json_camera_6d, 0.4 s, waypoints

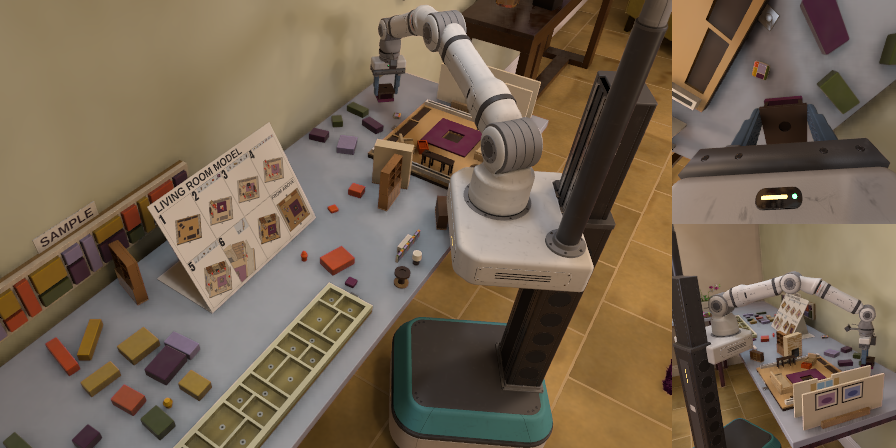R 173 -464 2039, -2 74 68, -99 10 -14, 59. Base. Camera 1102, 1 -73 -68
{"arm": {"position": [0.173, -0.464, 2.039], "rotation": [0.169, 0.671, -0.722, -0.985, 0.100, -0.138], "gripper": 0.059}, "base": [0.000, 0.000, 0.000]}

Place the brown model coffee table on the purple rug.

{"arm": {"position": [0.264, -0.422, 1.917], "rotation": [0.581, 0.553, -0.597, -0.814, 0.382, -0.438], "gripper": 0.056}, "base": [0.000, 0.000, 0.000]}
